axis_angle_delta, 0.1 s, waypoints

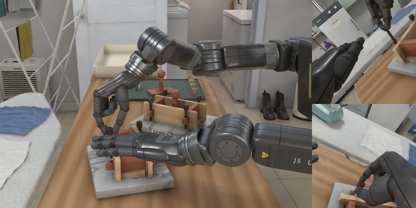R 713 40 150, 11 28 -96, 97 -22 5, 3, tips 16 34 124, 16 59 125, 7 45 63, -10 43 56, -22 41 51. L 680 196 109, 39 -29 -88, -70 52 -48, 29, tips 55 -104 74, 26 -141 101, 4 -155 100, -17 -145 97, -40 -123 85. Base. Camera 806 837 506, -23 -91 -35, -97 25 0

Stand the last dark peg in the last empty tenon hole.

right position: -0.1 0.1 -0.9; rotation: 0.83 -0.55 0.12 0.5; gripper: 0.0; thumb: 0.1 1.1 -0.4; index: 0.1 -1.2 -0.4; middle: 0.0 0.0 0.0; ring: 0.0 0.0 0.0; little: 0.0 0.0 0.0
left position: 0.0 -0.1 0.0; rotation: 0.19 -0.16 -0.97 0.8; gripper: 2.9; index: 0.0 -0.3 -0.4; middle: 0.0 0.0 0.0; little: 0.0 0.0 0.1
base: 0.0 0.0 0.0
